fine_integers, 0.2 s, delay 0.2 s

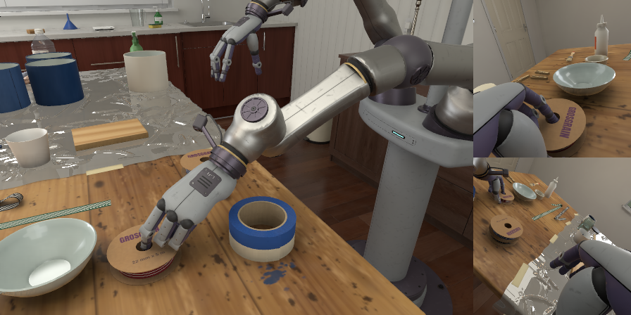R 609 0 185, 0 0 -100, 92 38 0, 106, tips 16 -12 136, 28 115 137, 6 116 138, -18 116 134. L 821 454 21, 43 -16 -89, -58 -81 -13, 24, tips 17 -19 137, 25 -83 138, 6 -36 99, -11 -31 88. Camera 770 892 378, -15 -88 -45, -99 17 -1
60892,-28,18530,-17422,-26142,-1,10560,1640,-1215,13572,2838,11469,13733,550,11575,13786,-1762,11578,13387,82093,45362,2086,28753,-9693,7362,2397,1717,-1904,13685,2535,-8297,13833,550,-3605,9866,-1089,-3068,8834

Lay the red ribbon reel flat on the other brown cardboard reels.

60899,-24,18530,-17424,-26138,-5,10560,1639,-1214,13573,2838,11469,13733,550,11575,13786,-1762,11577,13388,82388,45669,2154,28775,-9695,7370,0,1679,-3028,13645,2465,-7113,13802,550,-3550,9858,-1087,-3031,8843
